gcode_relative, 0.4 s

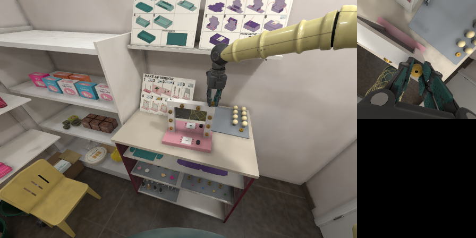R 771 -141 288, 0 0 -100, 10 -100 0, 22. Base. Camera 136 3 677, 78 4 -63, 5 -100 0

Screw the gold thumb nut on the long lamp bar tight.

G91 G1 X0.0 Y0.0 Z0.0 A0.0 B0.0 C-47.9 S19.7
